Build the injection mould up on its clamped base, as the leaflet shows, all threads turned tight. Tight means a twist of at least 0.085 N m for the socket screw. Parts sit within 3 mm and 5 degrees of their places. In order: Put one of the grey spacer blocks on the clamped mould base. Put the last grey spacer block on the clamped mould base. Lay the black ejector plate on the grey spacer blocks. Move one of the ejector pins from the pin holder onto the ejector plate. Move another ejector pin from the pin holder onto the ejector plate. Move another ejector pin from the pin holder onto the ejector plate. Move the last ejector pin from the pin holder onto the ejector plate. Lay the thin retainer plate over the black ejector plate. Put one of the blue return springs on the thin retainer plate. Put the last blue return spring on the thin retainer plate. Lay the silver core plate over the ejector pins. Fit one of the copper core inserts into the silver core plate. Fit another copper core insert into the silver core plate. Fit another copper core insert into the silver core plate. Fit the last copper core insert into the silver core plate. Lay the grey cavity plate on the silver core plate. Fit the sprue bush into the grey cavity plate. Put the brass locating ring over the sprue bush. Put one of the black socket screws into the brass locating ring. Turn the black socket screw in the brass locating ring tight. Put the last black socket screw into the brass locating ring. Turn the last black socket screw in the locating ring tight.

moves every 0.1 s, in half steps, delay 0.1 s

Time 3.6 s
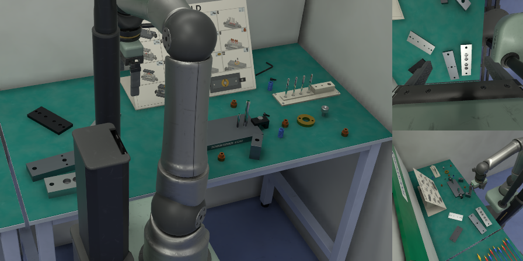C537 R469719592500600500538500408110e504639511

hold
B500500503
B500500509
B500500518
B499500528
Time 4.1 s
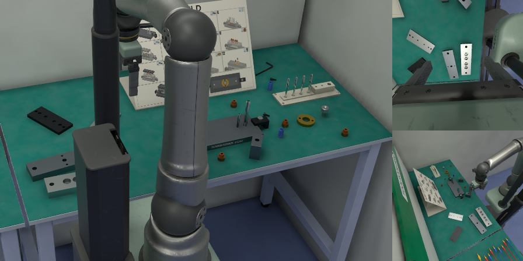C537 R468719591500600500540500408110e504639511

B499500537
B499500545
B499500553
B499500560
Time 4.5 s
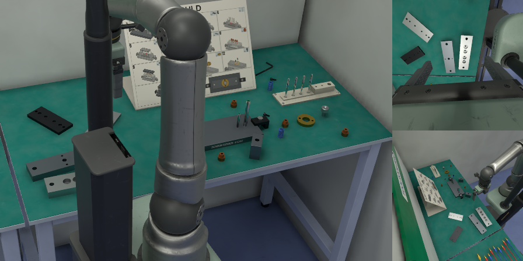C537 R456719587500600500551500414110e502639512

B499500565
B498501570
B498501574
B498500577
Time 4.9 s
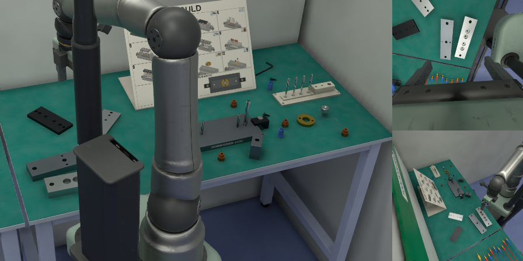C537 R436719577500600500567500426110e497639513

B499500580
B499501581
B498501580
B498501578
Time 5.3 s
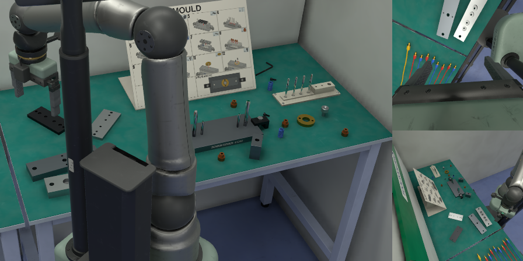C537 R416719560500600500583500445110e491639513

B499501576
B499501573
B499501568
B499501562
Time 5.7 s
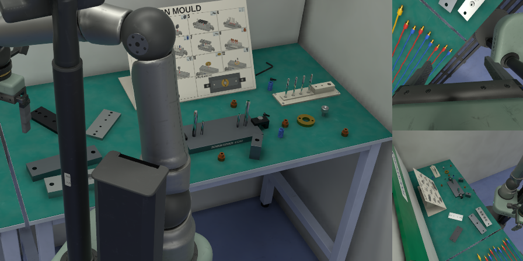C537 R402719540500600500594500465110e485639511

B499501556
B499501550
B500501542
B500500533
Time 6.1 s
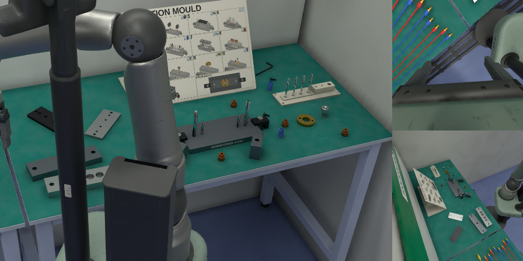C537 R394719524500600500598500481110e481639509

B499500524
B500500515
hold
hold
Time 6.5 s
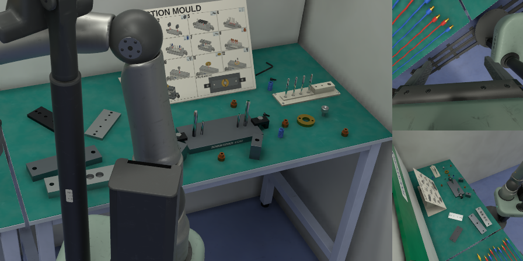C537 R392719518500600500599500488110e480639508

hold
hold
hold
R528512520500492500460
R556524539500482500500
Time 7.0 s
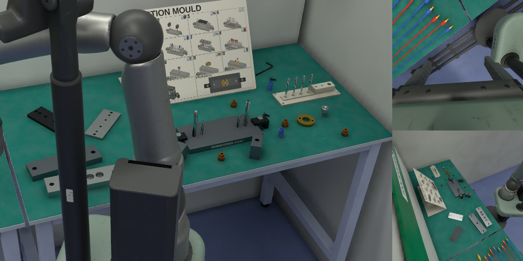C537 R393719519500600500599500488110e480639508

R579534555500474500500
R590540566500470500500
R596542570500468500500
R598542570502466500500
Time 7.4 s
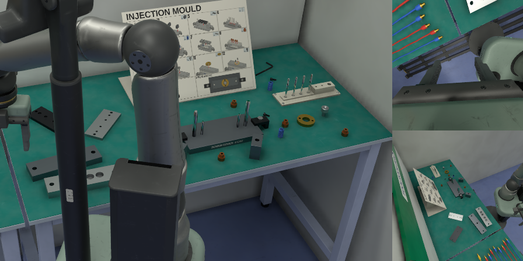C537 R411727532500600500600500508070e487638497

R598542570502466500500
R598542568500466500500
R596542570500468498500
R596544570502468498500
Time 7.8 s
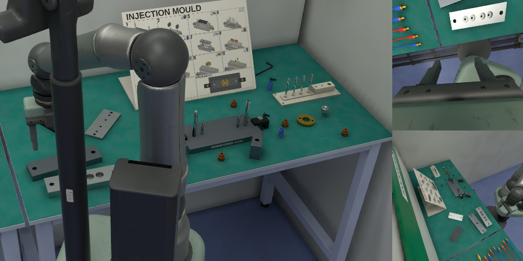C537 R433737547499600500595501533070e491638491

R598544570502466498500
R598542570500466498500
R597542572500468498500
R596544570502468500500
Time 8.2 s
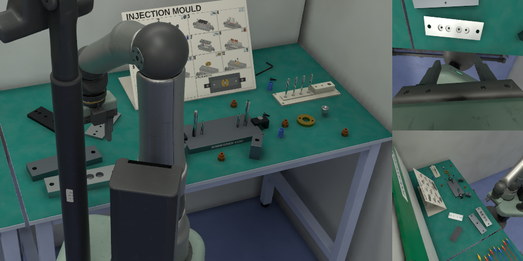C537 R454746562500600499584501555070e491638495

R598544570502466500500
R599542572502466498500
R597542574502468498500
R599544572502468498500
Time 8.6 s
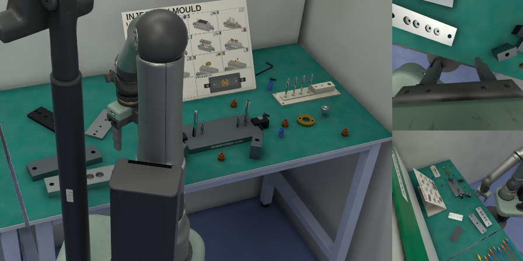C537 R475755577499600500568501573070e491638508

R599544572500466498500
R594542570500468500500
R584536563502472500500
R566528548502478498500
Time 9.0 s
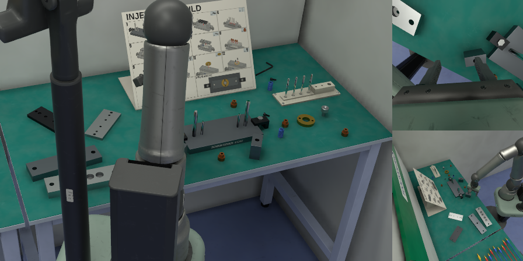C537 R496765592499600499549501587070e494641527

R537516529502486498500
R511506511
hold
hold
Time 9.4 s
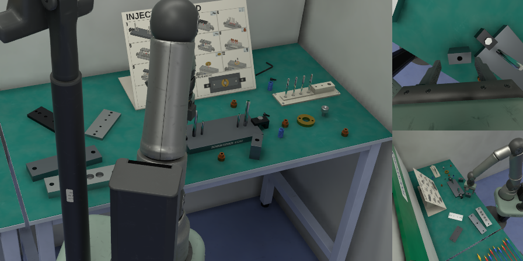C537 R503768597500600500541500591070e497644534

R506514501
R512530503498502500500
R510546503
R504552502
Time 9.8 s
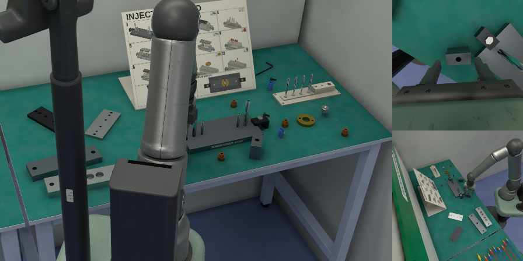C537 R504772597500600499542501591070e498645537

R500548500
R500538500
R500522500
hold
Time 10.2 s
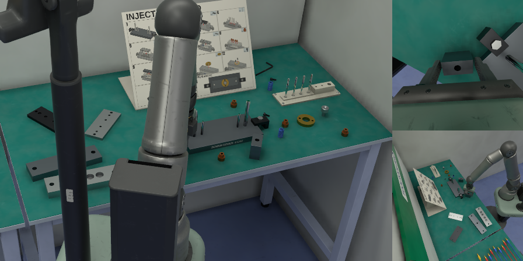C537 R505782597500600499542501591070e499649545

hold
hold
R500500500500500500460
R500500500500500500460
R500500500500500500460
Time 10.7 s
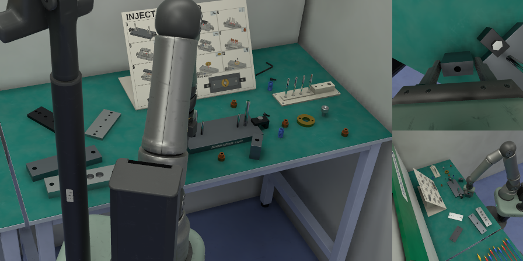C537 R505782597500600499542501591065e499649546

R500500500500500500490
R500484500500498500490
R500456500500498500490
R502424502502494500500
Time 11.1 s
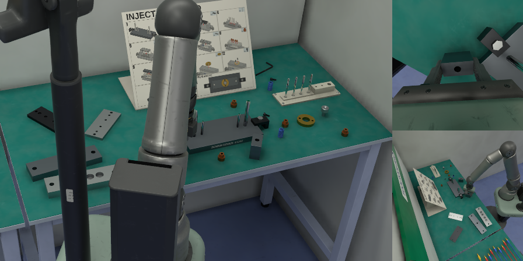C537 R505781597500600499541501591058e499649545

R504402504502490500500
R517394515500486500500
R537406531500478500500
R559432549500472500500
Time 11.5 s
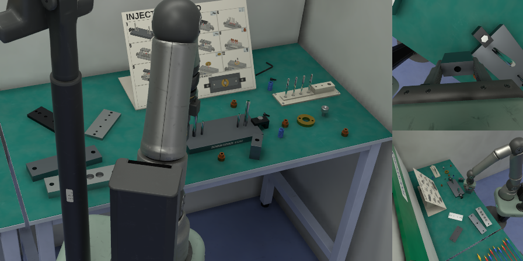C537 R506762599500600500535500594058e498643532

R575460560500468500500
R582480567500466500500
R584490569500464500500
R584494569500464498500
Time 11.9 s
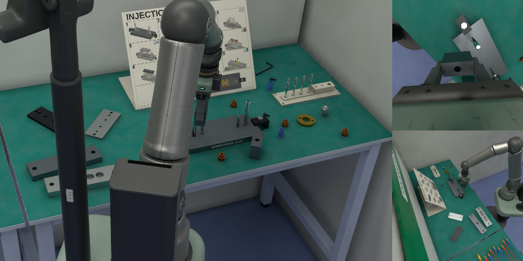C537 R521752611500600499512501599058e504645537

R586494569500464498500
R584494567502464500500
R584494567502464500500
R576494562500466500500
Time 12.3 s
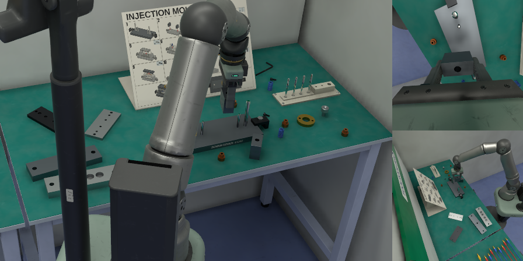C537 R540752626500600499484501599058e514654549

R565494555500472500500
R543494536502482500500
R520496516502492500500
hold
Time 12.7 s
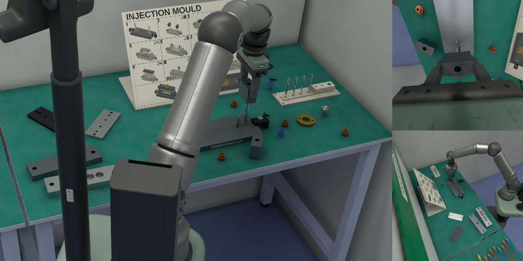C537 R554751638500600499464501593058e523663558

hold
R500494498
hold
hold
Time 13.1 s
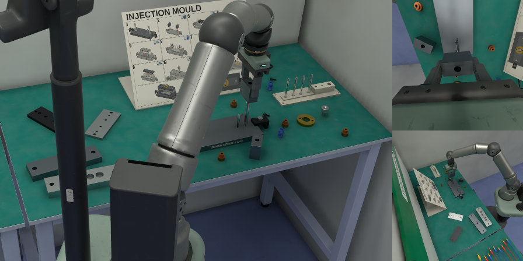C537 R554751638500600499463501593058e523663558

hold
R500506500500498498500
R500516500
R500520500
R500522500
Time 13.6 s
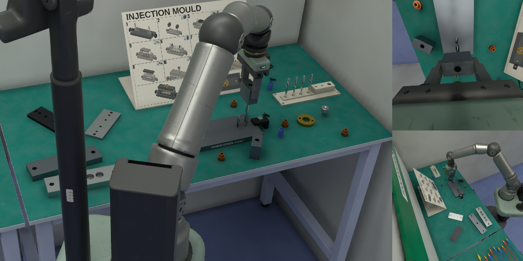C537 R554753638501600499462501592058e523664559

R500534500
R498548498e499514516
R500552500
R498552500
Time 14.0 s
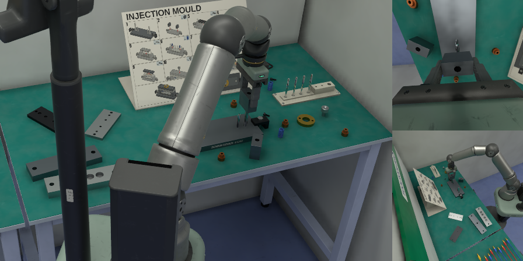C537 R555762638501600499462501593058e524666561

R498554500
R498550500
R498536500
R498522500
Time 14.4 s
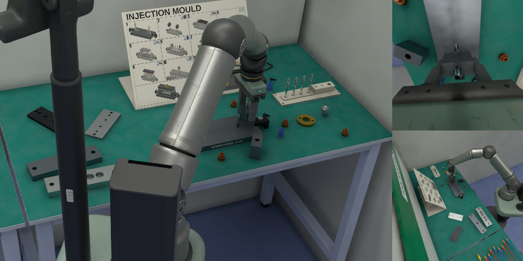C537 R555774638501600499462501593058e526671565

R498510500
hold
hold
R498504500498500500512
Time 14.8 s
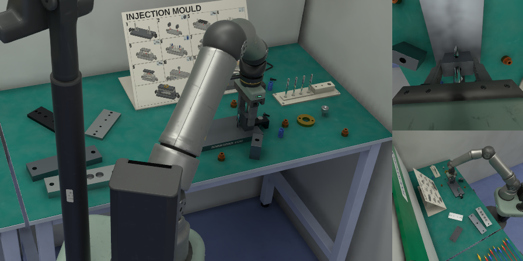C537 R555777638501600500462501593058e526672566

hold
hold
R502498498
R502482498
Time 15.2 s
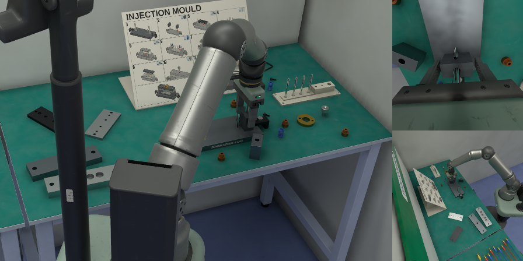C537 R554777638501600499462501592070e526672566

R500452500
R500424498500504500500
R501404492500514500500
R508410473500524500508
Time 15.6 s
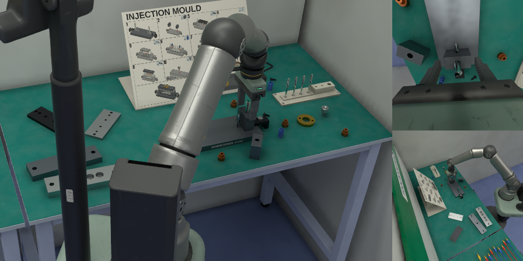C537 R554768638501600499463501593070e525668563

R514436449500532500500
R516472430500536502500
R516500426500538502500
R520528426500538500500
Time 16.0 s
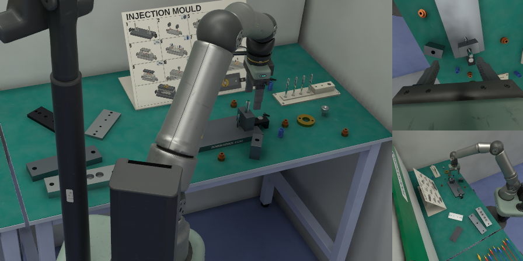C537 R557754628500600500485500599078e522659553

R518550430500538500500
R513562443500532500500
R509568463500522500500
R505556484500514500500
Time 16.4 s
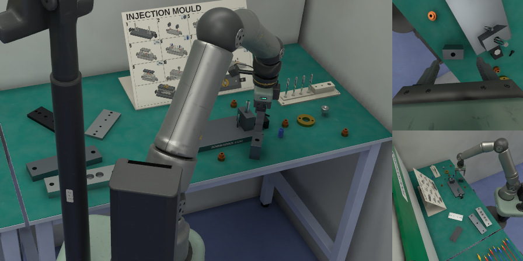C537 R560763613500600500512500599078e522655548

R502526496
hold
hold
R500512500
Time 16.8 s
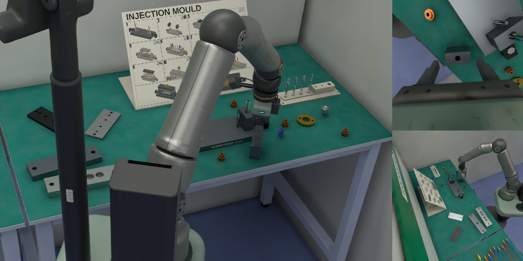C537 R561771611500600500519500598078e523657550

R500524500e501510516
R500538502
R500544502
R500540500
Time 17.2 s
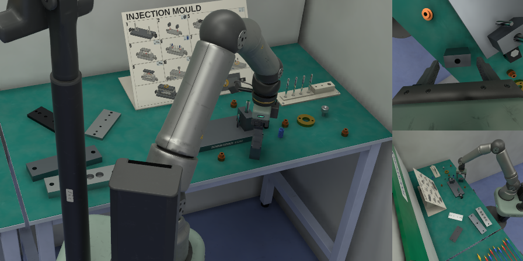C537 R561775611500600500518500598078e524659553

R500528500
R500516500
hold
hold
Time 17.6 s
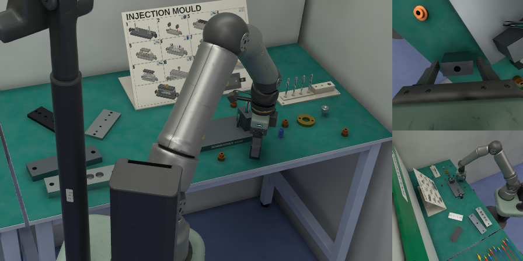C537 R561782611500600500518500598078e525662555

hold
R500500498500500500460
R500500498500500500460
R500500500500500500460
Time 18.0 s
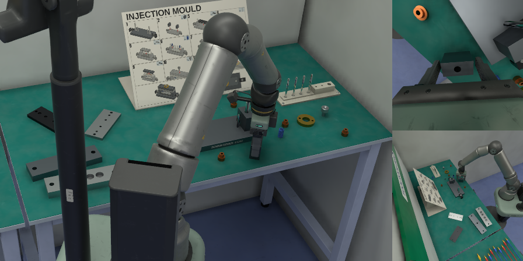C537 R561782611500600500518500598059e525662555

R500500500500500500490
R498484500500500500490
R498454502500498500490
R480428506500492500500
R449420513500482500500
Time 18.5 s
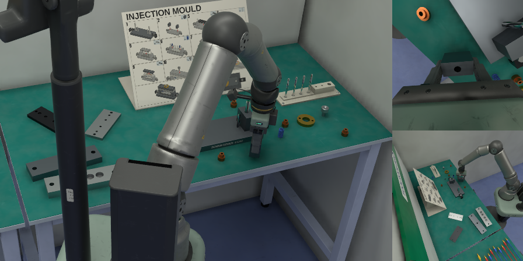C537 R561778611500600500518500598058e524660554

R423426519500472500500
R412434522500468500500
R410440524500466500500
R408442524500466500500
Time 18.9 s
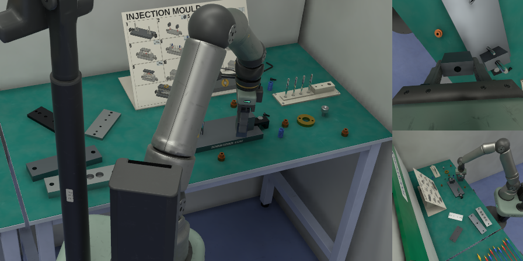C537 R546763615500600500499500600058e516653547

R406444522500466500500
R406448522500466500500
R416466521500470502500
R435498516500476502500
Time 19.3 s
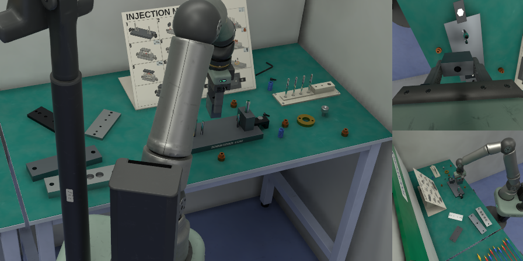C537 R526751620501600500473501596058e508649543

R459512510500484500500
R482508504
hold
hold
